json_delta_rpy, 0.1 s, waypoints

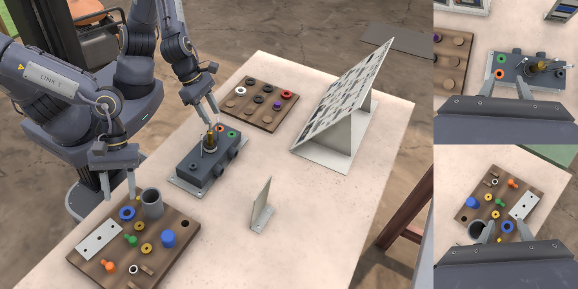R 449 -304 126, 31 -39 -87, -79 -62 0, 48. L 468 66 112, 50 3 -87, 6 -100 0, 44. Base. Camera 890 -570 806, -36 57 -73, 84 54 1

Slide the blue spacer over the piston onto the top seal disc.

{"right": {"position": {"x": 0.0, "y": 0.6, "z": -0.1}, "rotation": {"roll": 0.0, "pitch": -0.1, "yaw": -0.6}, "grip": 0.44}, "left": {"position": {"x": -6.2, "y": 79.4, "z": -10.9}, "rotation": {"roll": 0.4, "pitch": 0.0, "yaw": 4.1}, "grip": 0.49}, "base": {"forward": -0.3, "left": 0.2, "turn_left": 0.0}}
